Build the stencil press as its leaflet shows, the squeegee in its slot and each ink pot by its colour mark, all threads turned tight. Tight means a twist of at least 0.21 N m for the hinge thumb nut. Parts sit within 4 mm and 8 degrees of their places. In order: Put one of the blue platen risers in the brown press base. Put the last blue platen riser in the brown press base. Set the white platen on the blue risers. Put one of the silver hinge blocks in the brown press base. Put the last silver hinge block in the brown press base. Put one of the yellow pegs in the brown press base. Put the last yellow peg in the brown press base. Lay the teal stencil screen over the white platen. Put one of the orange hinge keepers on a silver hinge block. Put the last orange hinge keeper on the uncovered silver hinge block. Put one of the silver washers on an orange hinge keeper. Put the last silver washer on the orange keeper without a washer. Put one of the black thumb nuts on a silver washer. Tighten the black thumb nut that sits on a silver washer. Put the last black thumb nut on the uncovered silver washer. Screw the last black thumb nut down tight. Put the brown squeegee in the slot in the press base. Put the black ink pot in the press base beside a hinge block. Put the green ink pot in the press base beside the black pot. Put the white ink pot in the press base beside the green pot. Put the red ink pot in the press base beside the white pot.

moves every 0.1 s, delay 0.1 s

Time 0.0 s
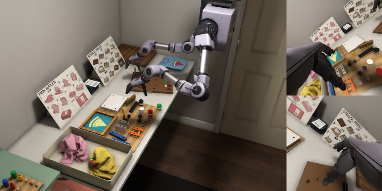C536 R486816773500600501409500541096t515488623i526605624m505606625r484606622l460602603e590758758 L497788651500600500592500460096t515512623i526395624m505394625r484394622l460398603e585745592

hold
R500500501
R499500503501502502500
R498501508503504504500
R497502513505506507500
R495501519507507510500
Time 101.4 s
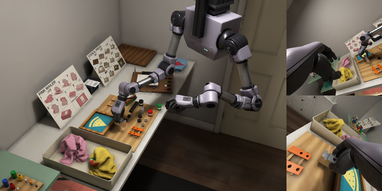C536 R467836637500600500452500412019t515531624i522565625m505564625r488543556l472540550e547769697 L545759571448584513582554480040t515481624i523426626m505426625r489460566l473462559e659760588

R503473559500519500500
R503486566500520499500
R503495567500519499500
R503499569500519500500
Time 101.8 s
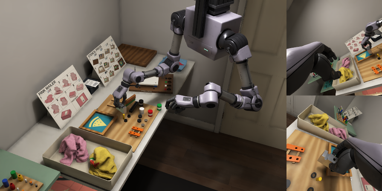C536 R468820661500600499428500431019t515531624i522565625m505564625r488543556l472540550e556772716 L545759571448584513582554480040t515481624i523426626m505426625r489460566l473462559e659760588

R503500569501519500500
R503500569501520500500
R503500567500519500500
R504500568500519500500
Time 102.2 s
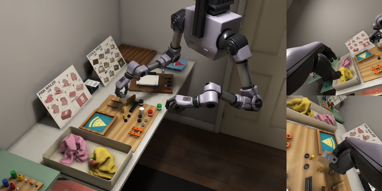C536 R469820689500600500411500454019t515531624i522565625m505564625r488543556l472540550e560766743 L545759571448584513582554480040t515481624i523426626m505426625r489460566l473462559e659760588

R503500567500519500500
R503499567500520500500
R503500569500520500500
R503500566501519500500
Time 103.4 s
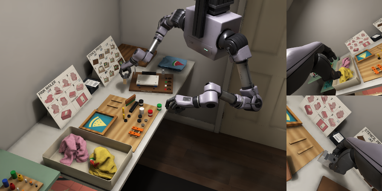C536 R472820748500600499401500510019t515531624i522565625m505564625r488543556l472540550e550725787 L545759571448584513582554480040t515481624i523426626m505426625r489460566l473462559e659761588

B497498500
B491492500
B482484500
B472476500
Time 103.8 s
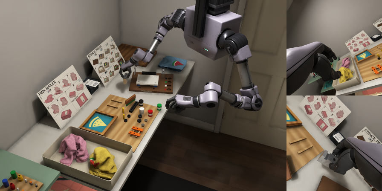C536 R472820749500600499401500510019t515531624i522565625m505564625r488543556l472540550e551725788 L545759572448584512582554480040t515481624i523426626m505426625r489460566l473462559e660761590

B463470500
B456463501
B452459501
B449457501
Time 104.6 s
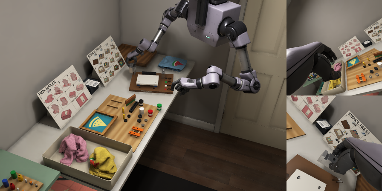C536 R483820795500600500401500510019t515531624i522565625m505564625r488543556l472540550e562725833 L557759618448584512582553480040t515481624i523426626m505426625r489460566l473462559e671761635

B466471501
B474478500
R499499499 B484486500
hold
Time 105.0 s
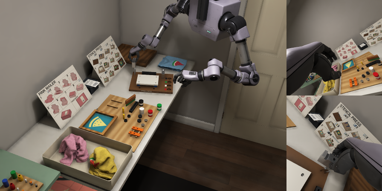C536 R487820812500600500400500510019t515531624i522565625m505564625r488543556l472540550e566725852 L561759635448584512582553480040t515481624i523426626m505426625r489460566l473462559e675761654

hold
hold
hold
hold
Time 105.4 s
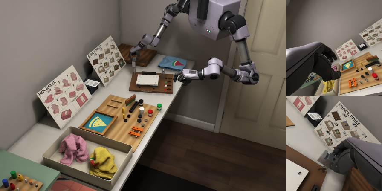C536 R488820815500600499400500510019t515531624i522565625m505564625r488543556l472540550e566725853 L562759638448584512582554480040t515481624i523426626m505426625r489460566l473462559e676761656

hold
R501506501
R501512501
R502514501
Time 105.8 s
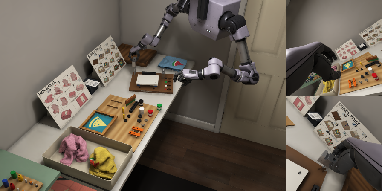C536 R488821815500600500400500510019t515531624i522565625m505564625r488543556l472540550e567726853 L562759638448584512582554480040t515481624i523426626m505426625r489460566l473462559e676761655

R501512501
R501508501
hold
hold
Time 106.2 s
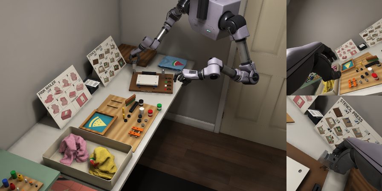C536 R488826815500600499400500510019t515531624i522565625m505564625r488543556l472540550e571733850 L562759638448584512582554480040t515481624i523426626m505426625r489460566l473462559e676761656

hold
hold
R499500500
R499501500500499501500
R500503500
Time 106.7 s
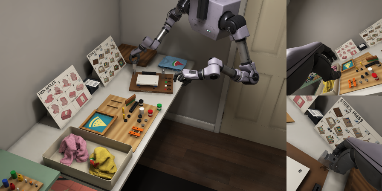C536 R488826815500600500400500510019t515531624i522565625m505564625r488543556l472540550e572734849 L562759638448584512582554480040t515481624i523426626m505426625r489460566l473462559e676761656

R500505500
R499505500
R499505500
R500505501
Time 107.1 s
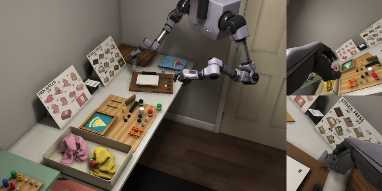C536 R488828815499600499400499509019t515531624i522565625m505564625r488543556l472540550e573736848 L562759638448584512582554480040t515481624i523426626m505426625r489460566l473462559e676761656

R500506500
R500505500
R500505500
R500505500
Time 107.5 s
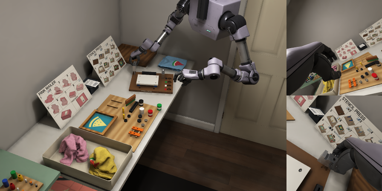C536 R488831815499600500400499509019t515531624i522565625m505564625r488543556l472540550e574739846 L562759638448584512582554480040t515481624i523426626m505426625r489460566l473462559e676761656

R500505500
R500505500
R500506500
R500506500
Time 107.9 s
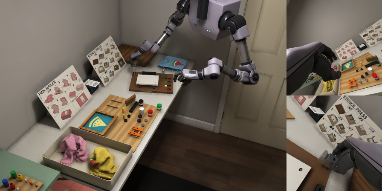C536 R488833815499600499400499509019t515531624i522565625m505564625r488543556l472540550e575741844 L562759638448584512582554480040t515481624i523426626m505426625r489460566l473462559e676761656

R499505500
R499505500
R500505500
R500505500
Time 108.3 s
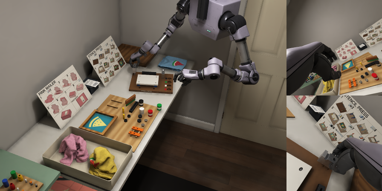C536 R488836815499600499400499509019t515531624i522565625m505564625r488543556l472540550e576744842 L562759638448584512582554480040t515481624i523426626m505426625r489460566l473462559e676761656

R500505500
R500505500
R500505500
R499505501
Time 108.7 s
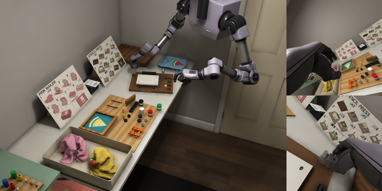C536 R488838815499600500400499509019t515531624i522565625m505564625r488543556l472540550e576746840 L562759638448584512582554480040t515481624i523426626m505426625r489460566l473462559e676761656

R499505500499501500500
R499505500
R500505500500501500500
R500505500
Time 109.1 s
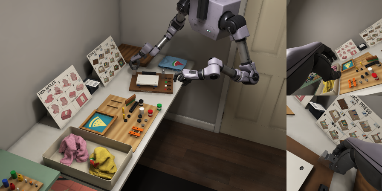C536 R488841815499600499400500510019t515531624i522565625m505564625r488543556l472540550e577748838 L562759638448584512582554480040t515481624i523426626m505426625r489460566l473462559e676761656

R500505500500501500500
R499506501500501500500
R499505500500501500500
R499505500
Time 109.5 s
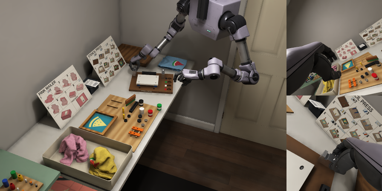C536 R488843816500600499401500511019t515531624i522565625m505564625r488543556l472540550e577750836 L562759638448584512582554480040t515481624i523426626m505426625r489460566l473462559e676761656

R500505500
R500505500
R499505500
hold
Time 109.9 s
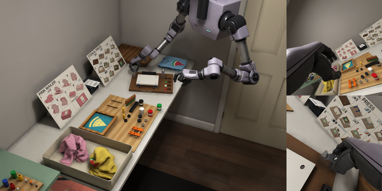C536 R488846815499600499401500511019t515531624i522565625m505564625r488543556l472540550e577752834 L562759638448584512582554480040t515481624i523426626m505426625r489460566l473462559e676761656

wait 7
Rt503521493i499489497m500489496
Rt501505499i500497499m500497499
Rt500499500i500501500m500501500
R500500499
Ri500501500m500501500
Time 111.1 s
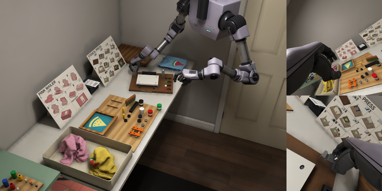C536 R488846815499600499401500511022t515528624i522566625m505565625r488543556l472540550e577752833 L562759638448584512582554480040t515481624i523426626m505426625r489460566l473462559e676761656

Rt500500499i500501500m500501500
Rt500497500i500504500m500504500
Rt500495500i500505500m500505500r500499504l500499503
Rm500503500r500499505l501497505
Ri500501500r500499505l501498506
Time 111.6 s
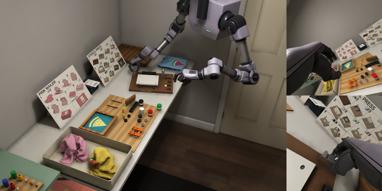C536 R488846815499600499401500511031t515524624i523570625m505570625r488542558l472539552e577752833 L562759638448584512582554480040t515481624i523426626m505426625r489460566l473462559e676761656

Rr500499505l500499505
Rr500499505l500500504
Rr500499504
hold
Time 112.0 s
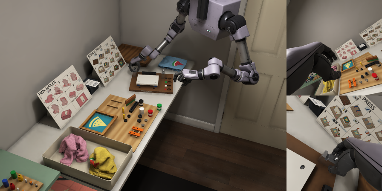C536 R488846815499600499401500511033t515523624i523571625m505570625r489541564l473538558e577752833 L562759638448584512582554480040t515481624i523426626m505426625r489460566l473462559e676761656

Rl500500501
R500496500
R500484501
R499470499
R496457490
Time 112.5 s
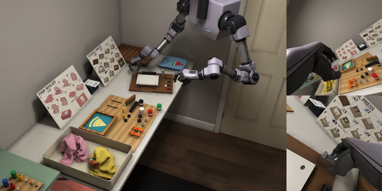C536 R488844815499600499401500512033t515523624i523570625m505570625r489540566l473538560e577750835 L562759638448584512582554480040t515481624i523426626m505426625r489460566l473462559e676761656

R493455475500501500500t500501500i500498500m500497500
R488470455t500504500i500496500
R484488438t501501500i500499500m500499500
R483499430500501499500t501511498i500496499m500495498r500500499l500500499
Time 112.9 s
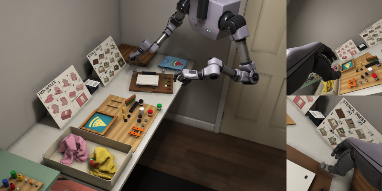C536 R485828806499600499401499513029t515524624i522569625m505568625r489540566l473538560e575745841 L561760638448584512582554480040t515481624i523426626m505426625r489460566l473462559e676761656

R482499430t500500501i500499500m500499500r500500501l500500499
R481500430t500503500i500498500m500498500r500500501
R481500430501500500500t501513497i499492499m500493498r500500498l500500498
R482500431t500499500i500501500m500501500r500499500l500500501
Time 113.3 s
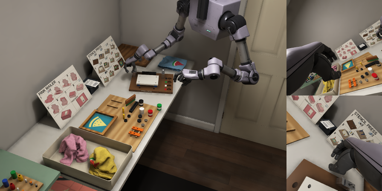C536 R478828777500600499401500513023t515528624i522566625m505566625r489540566l473538559e574765813 L562759638448584512582554480040t515481624i523426626m505426625r489460566l473462559e676761656

R482500431500501500500r500500501
R483500437r500500501
R485500445
R489499456
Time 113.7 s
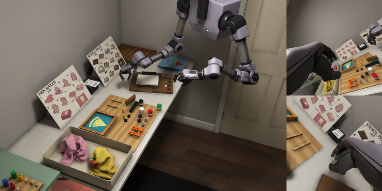C536 R471828750500600500401500514024t515528624i522567625m505566625r489540566l473538560e568771783 L562759638448584512582554480040t515481624i523426626m505426625r489460566l473462559e676761656

R492500469
R496500485
hold
hold
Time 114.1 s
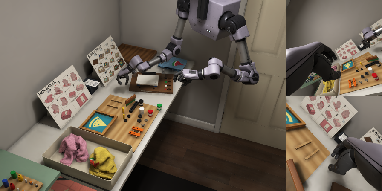C536 R468828736500600500401500514025t515527624i522567625m505567625r489540566l473538560e564770770 L562759638448584512582554480040t515481624i523426626m505426625r489460566l473462559e676761656

hold
hold
hold
B502501507
B506503522
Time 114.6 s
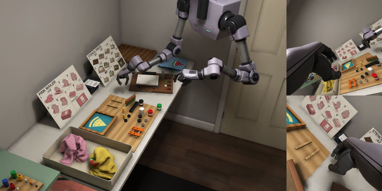C536 R468827736500600500401500514025t515527624i522567625m505567625r489540566l473538560e564770770 L562759638448584512582554480040t515481624i523426626m505426625r489460566l473462559e676761656

B511505540
B515508555
B517509563
B516509561
